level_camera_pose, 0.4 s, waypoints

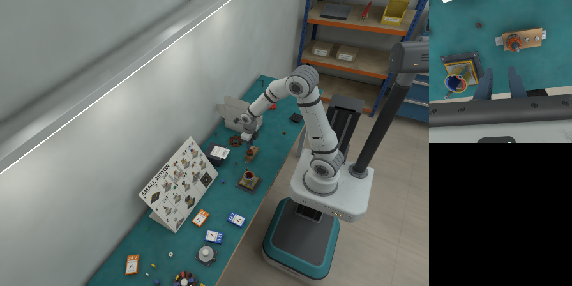R 79 1104 964, 0 100 0, 58 0 81, 24. Base. Camera 1273, -8 74 67, 99 11 0
R520776491500600500558500581024 B500500500

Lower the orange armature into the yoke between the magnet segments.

R520778501501600500558500582024
